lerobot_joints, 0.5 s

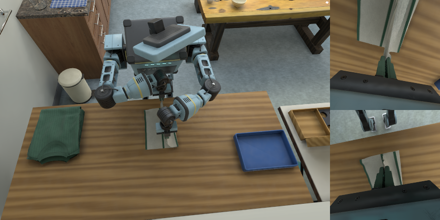R joints 123 12 -84 122 96 -93 108, 325 7 144, 0 1 -100, -2 100 1, 3. L joints 118 8 -80 73 80 -97 65, 583 8 144, 11 1 -99, -1 100 1, 3. Torso joints 375. Base. Camera 985 -55 1172, -49 6 -87, 12 99 1
{"right_j1.pos": 122.9, "right_j2.pos": 12.1, "right_j3.pos": -84.3, "right_j4.pos": 121.5, "right_j5.pos": 96.2, "right_j6.pos": -93.2, "right_j7.pos": 108.5, "right_grip.pos": 3, "left_j1.pos": 118.5, "left_j2.pos": 8.0, "left_j3.pos": -80.3, "left_j4.pos": 73.4, "left_j5.pos": 80.2, "left_j6.pos": -96.6, "left_j7.pos": 64.8, "left_grip.pos": 3, "t1.pos": 374.6, "forward.pos": 0.0, "left.pos": 0.0, "turn_left.pos": 0.0}

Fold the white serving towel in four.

{"right_j1.pos": 125.8, "right_j2.pos": 2.7, "right_j3.pos": -83.4, "right_j4.pos": 112.3, "right_j5.pos": 98.7, "right_j6.pos": -94.0, "right_j7.pos": 108.9, "right_grip.pos": 5, "left_j1.pos": 120.3, "left_j2.pos": 16.1, "left_j3.pos": -79.7, "left_j4.pos": 79.4, "left_j5.pos": 83.5, "left_j6.pos": -98.0, "left_j7.pos": 63.0, "left_grip.pos": 5, "t1.pos": 374.4, "forward.pos": -0.1, "left.pos": 0.2, "turn_left.pos": 0.0}
